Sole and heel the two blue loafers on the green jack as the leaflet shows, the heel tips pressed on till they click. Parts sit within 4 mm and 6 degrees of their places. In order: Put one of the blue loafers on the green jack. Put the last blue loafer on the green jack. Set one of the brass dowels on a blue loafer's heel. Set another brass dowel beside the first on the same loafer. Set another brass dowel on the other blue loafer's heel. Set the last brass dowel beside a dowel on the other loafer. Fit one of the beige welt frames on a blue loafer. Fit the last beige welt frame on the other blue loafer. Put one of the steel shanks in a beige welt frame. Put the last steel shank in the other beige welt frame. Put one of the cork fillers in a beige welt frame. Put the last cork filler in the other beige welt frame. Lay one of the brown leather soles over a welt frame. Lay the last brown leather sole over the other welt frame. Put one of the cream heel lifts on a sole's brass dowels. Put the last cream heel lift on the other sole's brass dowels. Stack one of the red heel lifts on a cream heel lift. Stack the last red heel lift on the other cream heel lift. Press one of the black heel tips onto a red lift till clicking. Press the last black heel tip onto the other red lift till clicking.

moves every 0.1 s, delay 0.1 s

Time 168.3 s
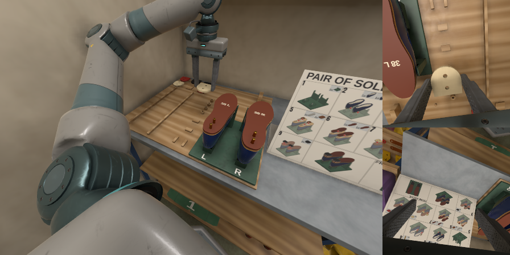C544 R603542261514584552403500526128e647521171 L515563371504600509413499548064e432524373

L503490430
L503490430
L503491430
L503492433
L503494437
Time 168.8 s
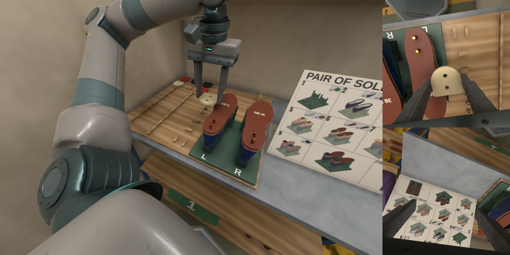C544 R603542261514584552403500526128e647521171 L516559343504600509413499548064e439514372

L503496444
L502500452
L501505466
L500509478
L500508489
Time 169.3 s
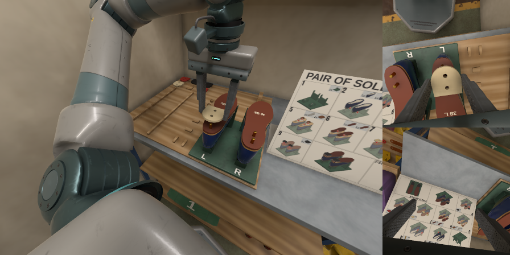C544 R603542261514584553403500526128e647521172 L517560325504600508413499549064e448506370

hold
L499501499
L499500499
hold
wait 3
L499500500
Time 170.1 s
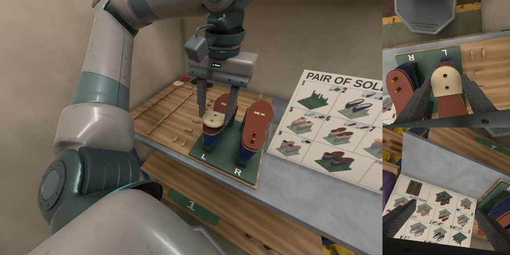C544 R603542261514584553403500526128e647521171 L517562324504600508413500549064e448506370

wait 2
L499500500
L498501500
L498503499
L498505499
L499506499e499500500
L499506499e499501500
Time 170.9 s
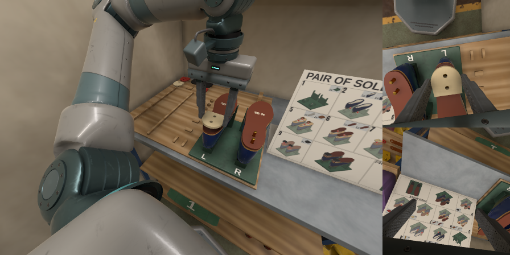C544 R603542261514584553403500526128e647521171 L517563324504600508413500549064e448507370

L499506499
L499507499
L499507500
L499507500
L499505500
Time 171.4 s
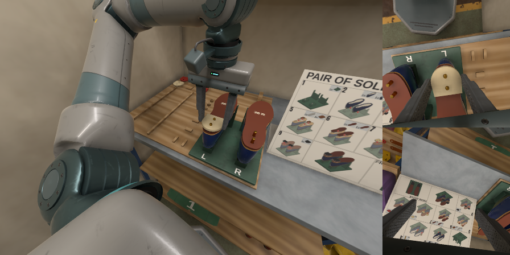C544 R603542261514584553403500526128e647521171 L517566324504600508413500549064e448508370

L499503499
hold
hold
L499499500
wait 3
L499500499500500500514
hold
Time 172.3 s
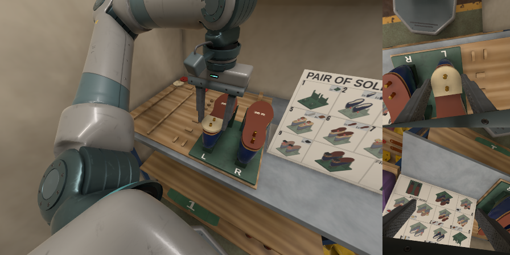C544 R603542261514584553403500526128e647521171 L517567324504600508413500549064e448508371

hold
hold
L499497500
L499490504
L499483511500500500505
L497481528
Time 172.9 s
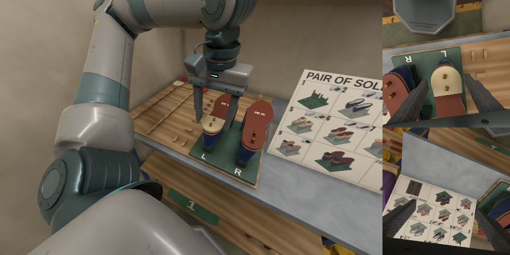C544 R603542261514584553403500526128e647521171 L517566324504600508413500549078e448508371

L496483546
L495488560
L495492567
L495497570
L496500570
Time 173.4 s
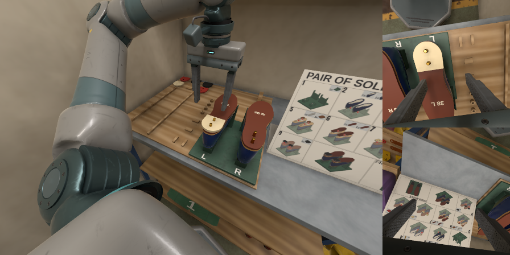C544 R603542261514584553403500526128e647521171 L516560346504600506413500549083e437517372

L497503570e485518503
L497505570
L497508570
L496510570
L494513570
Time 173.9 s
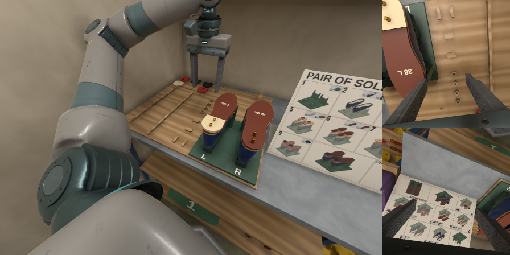C544 R603542261514584553403500526128e647521171 L515561372504600506413500549083e433523373

L492514569
L489516568
L486516567e499509502
L482517566
L479518565
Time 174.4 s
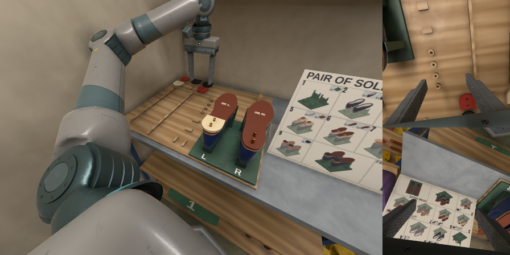C544 R603542261514584553403500526128e647521171 L511568404504600506413500549083e432529375

L475519563
L472519562
L469519560
L467519559
L465520558e508506503
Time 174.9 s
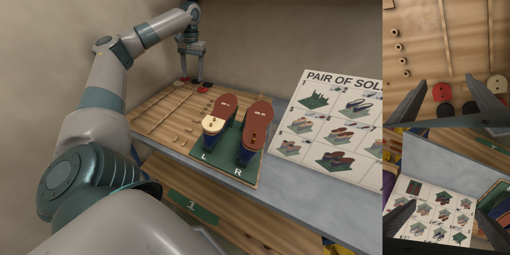C544 R603542261514584553403500526128e647521171 L501575428504600506413501549083e432533376

L465520557e512505503
L464520554e517504505
L466519550
L470518543
L474517536
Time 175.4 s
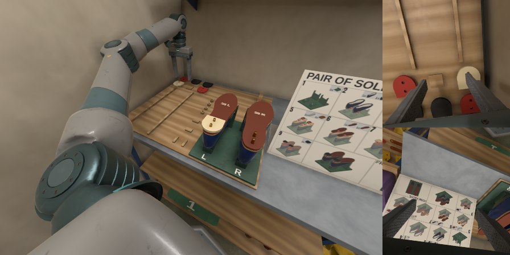C544 R603542261514584553403500526128e648521171 L486585451504600506413501549083e438536378

L481516526
L487514518
L493509509
L497504503501500500500
hold
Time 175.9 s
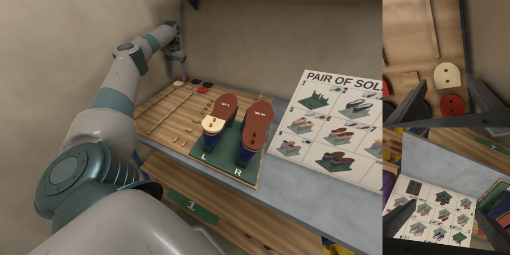C544 R603542261514584552403500526128e647521171 L478592463504600507413500549083e445539379

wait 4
L500498498
hold
hold
L500504498
L499510498
L499514498
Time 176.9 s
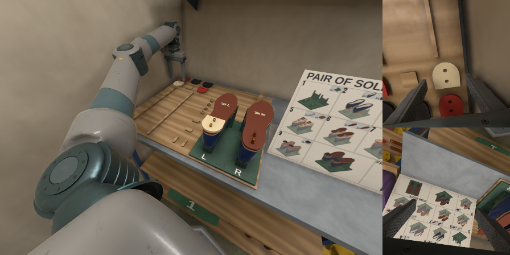C544 R603542261514584552403500526128e647521171 L478593463504600508413500549083e444540379

L499515498
L500513498
L500510498
hold
L500502498
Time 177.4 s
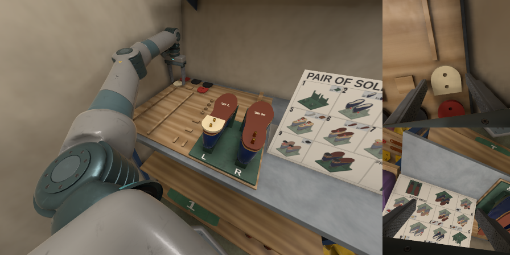C544 R603542261514584552403500526128e647521171 L478598463504600508413500548083e442542379

hold
L500499499500500500476
hold
hold
hold
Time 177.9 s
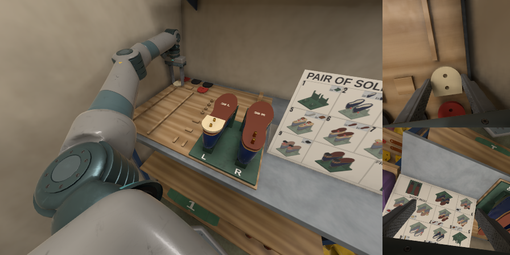C544 R603542261514584552403500526128e647521171 L478599463504600507413500549064e442543379

L500496498
L502486495
L506473490
L514464478e491484496
L523461466e485483494
L530466455e482485494
